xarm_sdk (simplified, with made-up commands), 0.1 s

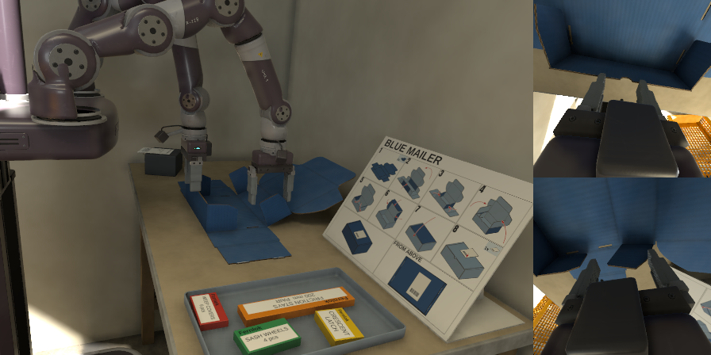R 513 -136 886, 2 0 -100, 100 2 2, 88. L 339 -6 891, 0 0 -100, 1 -100 0, 57. Base. Camera 119 -1038 1235, 37 88 -29, 93 -37 8
right.set_servo_cartesian([513.2, -135.7, 886.0, 179.0, -0.1, 91.0])
right.set_gripper_position(794)
left.set_servo_cartesian([338.7, -6.3, 891.0, 179.9, -0.2, 0.8])
left.set_gripper_position(519)
base.move(0.0, 0.0, 0.0)

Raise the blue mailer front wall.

right.set_servo_cartesian([479.7, -136.3, 891.6, 182.8, -0.1, 90.5])
right.set_gripper_position(779)
left.set_servo_cartesian([336.9, -6.0, 881.5, 179.8, 0.2, 0.7])
left.set_gripper_position(518)
base.move(-0.2, 0.0, 0.0)
